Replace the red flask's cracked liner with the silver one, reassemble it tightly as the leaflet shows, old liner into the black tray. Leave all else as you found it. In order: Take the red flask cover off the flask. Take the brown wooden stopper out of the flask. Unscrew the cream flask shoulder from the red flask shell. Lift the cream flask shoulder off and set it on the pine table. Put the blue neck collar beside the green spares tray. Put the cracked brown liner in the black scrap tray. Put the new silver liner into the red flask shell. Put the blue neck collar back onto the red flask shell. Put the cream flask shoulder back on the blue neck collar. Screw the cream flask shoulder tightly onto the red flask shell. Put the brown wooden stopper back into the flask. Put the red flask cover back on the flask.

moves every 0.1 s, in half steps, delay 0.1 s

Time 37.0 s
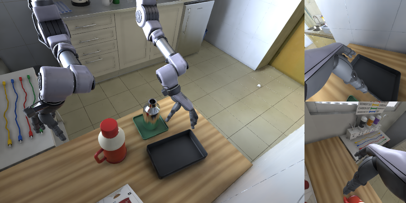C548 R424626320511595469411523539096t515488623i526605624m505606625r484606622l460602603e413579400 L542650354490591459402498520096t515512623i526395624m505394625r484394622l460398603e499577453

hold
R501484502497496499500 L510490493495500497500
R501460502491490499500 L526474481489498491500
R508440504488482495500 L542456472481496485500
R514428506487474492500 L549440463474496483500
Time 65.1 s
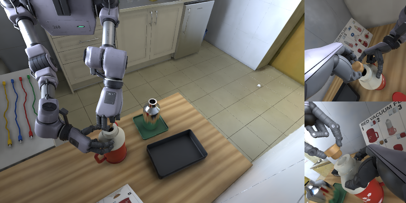C548 R465651333581537546550500413076t516501624i524587625m505596625r489541561l473538556e380623406 L468627336497600500514500599031t515476624i523430625m505431625r488457555l472460551e451627418

hold
hold
R499502503t499504500i500499500m500498500 L527502492501506502500t503473491i499514496m500513495
R499496503t500499500i500499500m500499500 L555506482500510500500t502475493i499513497m500512496
R502492499i500501500m500501500 L577518480500514500500
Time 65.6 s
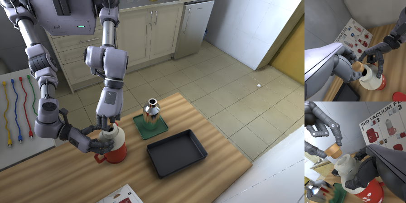C548 R465651334581537546550500413076t516501624i524588625m505597625r489541561l473538556e381623406 L470627335496600501515500599031t515476624i523430625m505431625r488457555l472460551e454626418

R497490499 L580536481500518500500t502473491i499514496
R482490489t500498500i500502500m500502500 L574560489498522501500t503471490i499515496m500514495
R464494480t500496500i501508500m500504500r500499502l500500502 L563582499498522501500t503470490
R452498475t499496500i501509500r500499503l500500503 L543600509500520500500t503471490
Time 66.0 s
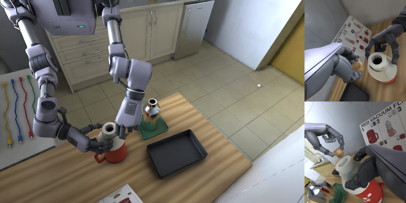C548 R463649333581537546550500413079t516500624i524589625m505598625r489541561l473538556e380624406 L487635331497600501529500596031t515476624i523430625m505430625r488457555l472460551e468623419

R447502473t499505500i500496500m500497500r500499505l500500503 L526608517499518498500
R442512468t499510500i499488500m500492500r500500503 L517610520497518499500
R437528466500502500500t500513500m500489500 L515610520498518501500
R447550473499510503500t500512500i499491500m500489500 L515606520500518500500t504472491i499514496
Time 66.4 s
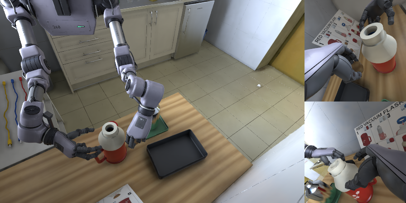C548 R451650325581537546550500413072t515504624i524586625m505595625r489540566l473538559e371621399 L494660335497600501544500590031t515476624i523430625m505431625r488457555l472460551e475630426

R464568484499516504500t500512500i499491500m500489500 L515602520499516498500
R480580496499518504500t500512500i499490500m500488500 L512588519499512498500
R487580500497520505500t500511500i499489500m500488500 L509570514498508501500
R491564499497518505500t500509500i500495500m500489500 L506550505498504501500
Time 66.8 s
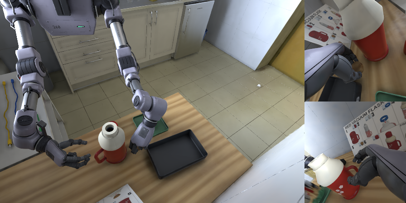C548 R444663322584540538541500409048t515516624i523576625m505583625r489540566l473538559e369626401 L496680339498600502553499585031t515476624i523430625m505431625r488457555l472460551e476632428

R494546500499514503500t500501500i500495500m500490500 L503540501t502476493i499512497m500512496
R497526499t500502500m500496500 L499524498t502481495i499510498m500509497
R499512498t500499500i500499500 L497510499t501485497i499507499m500507498
R499502498t501507499i500497499m500498499r500500499 Lt500495499i500503499m500503499
